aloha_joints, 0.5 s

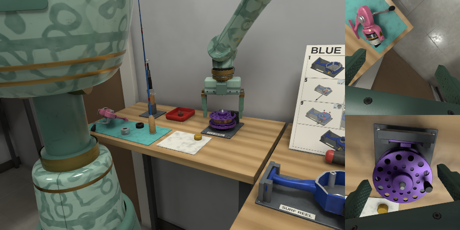R joints 41 60 -99 86 71 -45 -109, 278 -401 56, 0 1 -100, -28 -96 0, 105. L joints 17 -4 -21 93 56 -140 76, 398 104 204, 0 0 -100, 0 100 0, 110. Torso joints 557. Base. Camera -516 -247 355, 94 1 -34, -1 -100 -7
[0.292, -0.073, -0.368, 1.617, 0.979, -2.446, 1.328, 1.00, 0.715, 1.056, -1.725, 1.504, 1.233, -0.783, -1.910, 0.95, 0.557, 0.000, 0.000, 0.000]

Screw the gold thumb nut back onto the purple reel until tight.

[0.292, -0.073, -0.368, 1.616, 0.978, -2.445, 1.328, 1.00, 0.723, 1.134, -1.750, 1.835, 1.045, -0.951, -1.854, 0.34, 0.557, 0.000, 0.000, 0.000]
